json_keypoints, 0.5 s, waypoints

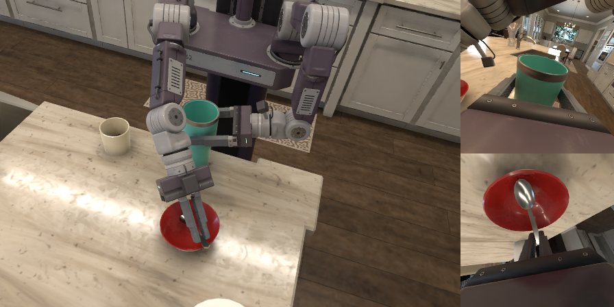R 685 123 1000, 52 52 -68, -70 71 1, 11. L 413 14 1051, 24 -95 -18, -97 -25 0, 93. Camera 1097 228 1712, -68 -12 -72, -28 95 11
{"right": {"points": [623.3, 60.3, 1081.7, 696.0, 111.6, 999.8, 674.3, 133.5, 1000.0]}, "left": {"points": [383.2, 128.3, 1072.0, 358.0, -0.2, 1051.3, 467.2, 27.9, 1050.8]}}

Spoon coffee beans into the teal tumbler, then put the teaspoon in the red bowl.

{"right": {"points": [626.2, 63.4, 1071.4, 695.4, 118.4, 989.6, 681.2, 132.7, 989.7]}, "left": {"points": [383.0, 128.6, 1071.4, 362.6, 1.4, 1050.4, 462.1, 26.9, 1050.5]}}
